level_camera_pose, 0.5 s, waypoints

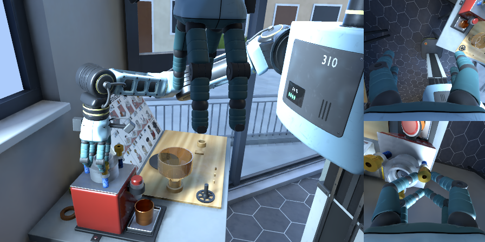R -208 381 559, -10 99 -1, 6 0 -100, 18, tips 18 -17 130, 19 17 131, -19 5 127, -19 -5 127. L 27 99 291, 0 100 0, -17 0 99, 112, tips 19 66 131, 19 -66 131, -19 -66 131, -19 66 131. Base. Camera 605, 1 42 91, 100 -3 0
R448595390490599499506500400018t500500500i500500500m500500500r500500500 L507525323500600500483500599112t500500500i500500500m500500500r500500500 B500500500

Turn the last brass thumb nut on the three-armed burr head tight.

R449595392491599505454501411028t499495500i500505500m500505500r500496500
